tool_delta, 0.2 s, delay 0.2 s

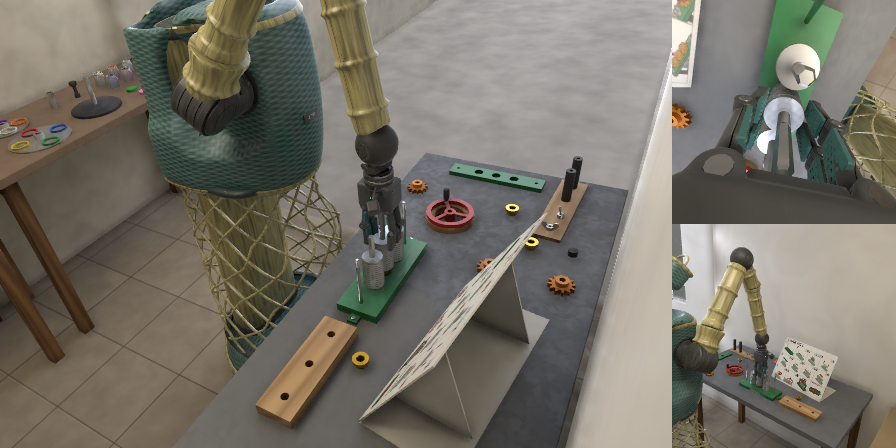R 33 731 942, 0 100 0, -86 0 51, 45. Base. Camera 862, -6 59 81, 100 10 0

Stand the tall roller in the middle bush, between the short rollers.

R500500513500500500490
